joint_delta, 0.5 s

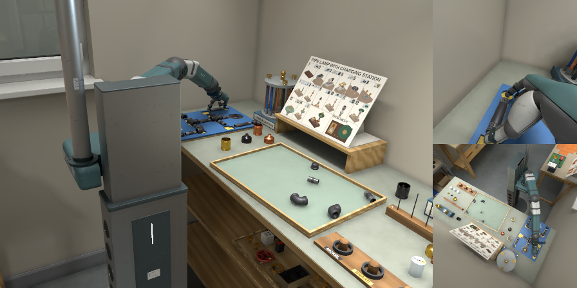R joints 56 73 47 13 47, 555 -660 36, 53 0 -85, -2 -100 -1, 55, tips 15 -1 125, 15 95 126, 7 43 73. Torso joints 664. Base. Camera -1198 384 743, 78 -47 -41, -50 -87 3

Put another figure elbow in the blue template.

R504346716439487479t501518499i500491499m500500502 B500500500
